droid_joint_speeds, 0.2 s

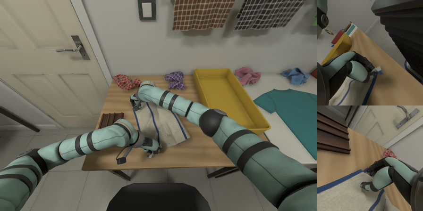R joints 72 6 -58 57 64 -61 31, 570 127 13, 0 0 -100, 69 73 0, 31, tips 13 18 105, 18 62 106, 3 62 105. L joints 39 41 -54 127 79 -79 11, 310 28 11, 0 0 -100, -4 100 0, 6, tips 14 -33 102, 18 -50 104, 3 -53 104. Torso joints 226. Base. Head 0 43. Camera 150 1 544, 62 0 -78, 0 -100 0

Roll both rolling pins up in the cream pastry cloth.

[0.00, 0.00, 0.00, 0.00, 0.00, 0.00, 0.00, 0.60, 0.000, 0.000, 0.000, 0.000, 0.000, 0.000, 0.000, 0.000, 0.000, 0.00, 0.00, 0.00, 0.00, 0.00, 0.00, 0.00, 0.87, -0.005, 0.006, 0.001, 0.000, -0.005, 0.001, 0.000, 0.000, 0.000, 0.000, 0.000, 0.000, 0.00, 0.00, 0.00]
